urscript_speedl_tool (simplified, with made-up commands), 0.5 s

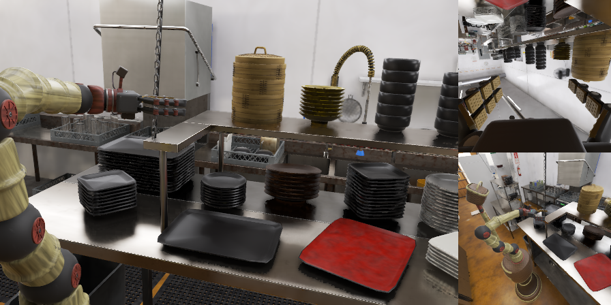R -137 181 1092, 93 7 36, -36 1 93, 132. Camera 643, 1 28 96, 100 -4 0

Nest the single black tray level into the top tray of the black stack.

speedl(in_tool([0.022, -0.022, 0.013, 0.08, 0.13, 0.18]), a=5)
rq_move(77)
